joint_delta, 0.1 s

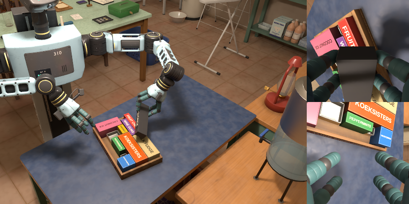R joints 104 32 -95 112 -98 57 -114, 481 36 157, 38 45 -81, 83 22 52, 43, tips 18 -30 131, 19 30 131, -19 30 131, -19 -30 131. L joints 91 74 -87 92 -57 91 85, 442 310 121, -14 -53 -84, 38 75 -53, 40, tips 19 27 131, 19 -29 131, -19 -29 131, -19 27 131. Torso joints 614. Base. Camera 1276 -139 913, -67 40 -62, 47 88 5

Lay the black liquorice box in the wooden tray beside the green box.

R501511490535433444345501t500500500i500500501m500500500r500500501 L468454513547575445513485t500488497i500519495m500520495r500480494 B500500500
